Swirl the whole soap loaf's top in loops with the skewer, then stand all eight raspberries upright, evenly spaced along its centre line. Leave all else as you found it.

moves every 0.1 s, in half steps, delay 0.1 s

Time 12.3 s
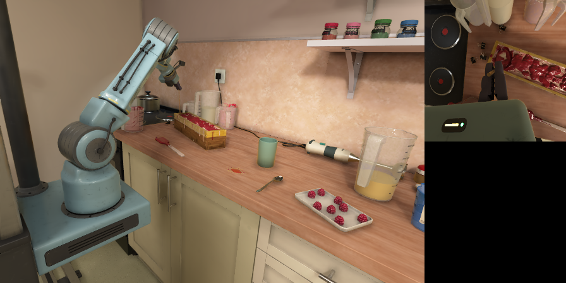C519 R459535572538568563585500448002e455485462

R554500533
R566500508
R567498477e540500474
R557500452
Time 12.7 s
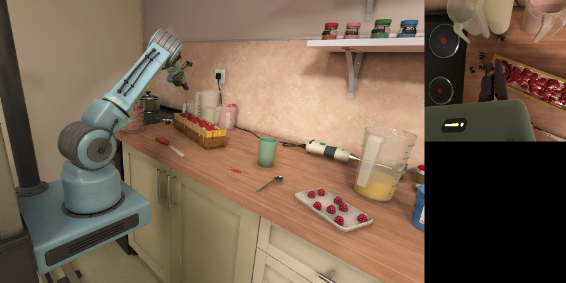C519 R469535579539568562585500447002e458491467

R531500433500502500500
R503498425
R478498432
R458500448
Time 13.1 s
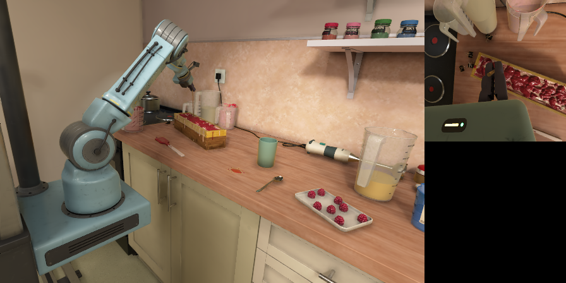C519 R477535566539567562585500447002e463484455

R442502477e475480488
R439502504500502500500e477496514
R453502533
R470500551
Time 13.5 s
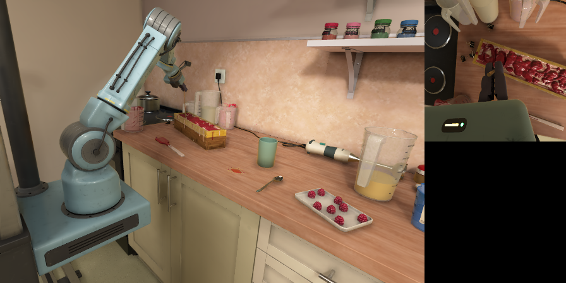C519 R466535560540567562584500446002e458479451

R499500558
R525500555500502500500
R551500539
R564500512
